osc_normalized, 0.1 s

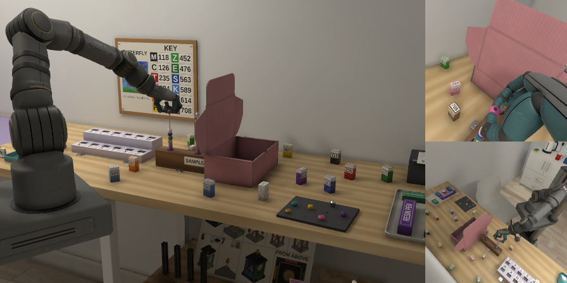R 520 253 174, 31 29 -91, 68 -73 0, 4, tips 15 27 90, 16 48 92, 5 38 53. Base. Camera -170 -1005 498, 54 80 -28, 83 -56 -1

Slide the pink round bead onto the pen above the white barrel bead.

[0.000, -0.001, -0.004, 0.000, 0.000, 0.000, 0.99, 0.000, 0.000, 0.000, 0.000, 0.000, 0.000, 0.000, 0.000, 0.000, 0.000, 0.000, 0.000]
